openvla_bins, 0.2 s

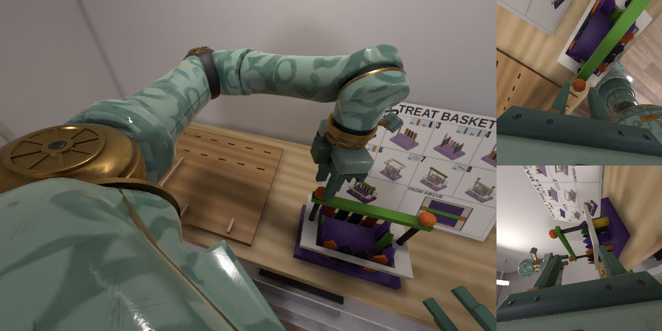R 349 239 378, -30 -69 66, 0 69 72, 70. L 154 38 430, -1 69 72, 7 72 -69, 34. Base. Head 54 47. Camera 1370, 0 -69 -73

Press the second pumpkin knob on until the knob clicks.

128 128 128 128 128 128 162 128 128 128 128 128 128 78 128 128 128 128 128
